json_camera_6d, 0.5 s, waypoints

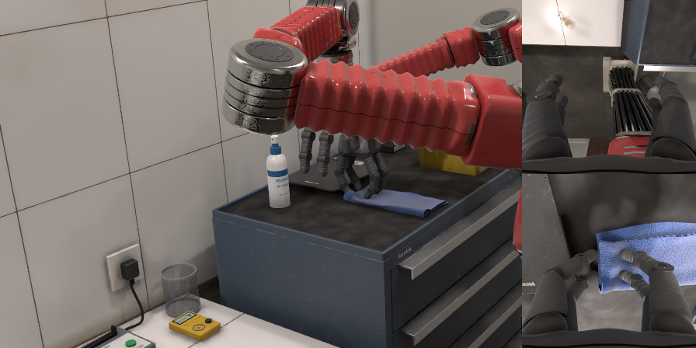R 236 37 1767, 13 95 28, 73 10 -68, 31, tips 18 -24 147, 18 23 146, -18 24 146, -18 -24 147. L 135 -32 1311, 8 95 32, 65 -29 70, 126, tips 18 74 147, 18 -74 147, -18 -74 147, -18 74 147. Camera 629, -8 -95 -32
{"right": {"position": [0.236, 0.037, 1.767], "rotation": [0.670, -0.287, 0.684, 0.731, 0.098, -0.675], "gripper": 0.031, "thumb": [0.018, -0.024, 0.147], "index": [0.018, 0.023, 0.146], "middle": [-0.018, 0.024, 0.146], "ring": [-0.018, -0.024, 0.147]}, "left": {"position": [0.135, -0.032, 1.311], "rotation": [-0.752, -0.148, 0.643, 0.654, -0.291, 0.698], "gripper": 0.126, "thumb": [0.018, 0.074, 0.147], "index": [0.018, -0.074, 0.147], "middle": [-0.018, -0.074, 0.147], "ring": [-0.018, 0.074, 0.147]}}

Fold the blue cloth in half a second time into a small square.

{"right": {"position": [0.242, 0.041, 1.763], "rotation": [0.671, -0.287, 0.683, 0.731, 0.101, -0.675], "gripper": 0.014, "thumb": [0.018, -0.014, 0.147], "index": [0.018, 0.014, 0.147], "middle": [-0.018, 0.017, 0.147], "ring": [-0.018, -0.015, 0.147]}, "left": {"position": [0.134, -0.032, 1.312], "rotation": [-0.752, -0.148, 0.643, 0.654, -0.291, 0.698], "gripper": 0.126, "thumb": [0.018, 0.074, 0.147], "index": [0.018, -0.074, 0.147], "middle": [-0.018, -0.074, 0.147], "ring": [-0.018, 0.074, 0.147]}}
